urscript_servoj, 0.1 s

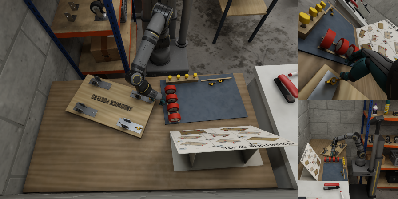R joints -15 15 -40 107 50 71 -111, 443 -32 53, 0 0 -100, 41 91 0, 31, tips 12 19 104, 20 62 106, 6 62 105. Torso joints 410. Base. Camera 842 -33 890, -44 -4 -90, 1 100 -5
servoj([-0.2559, 0.2646, -0.6959, 1.8598, 0.8761, 1.2408, -1.9447])
rq_move(157)
set_thumb([0.012, 0.019, 0.104])
set_index([0.020, 0.062, 0.106])
set_middle([0.006, 0.062, 0.105])
set_torso([0.410])
set_base([0.000, 0.000, 0.0000])

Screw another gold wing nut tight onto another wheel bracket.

servoj([-0.2464, 0.2532, -0.7006, 1.8316, 0.8489, 1.2910, -1.9498])
rq_move(182)
set_thumb([0.012, 0.021, 0.105])
set_index([0.020, 0.056, 0.105])
set_middle([0.006, 0.058, 0.105])
set_base([0.000, 0.000, 0.0001])
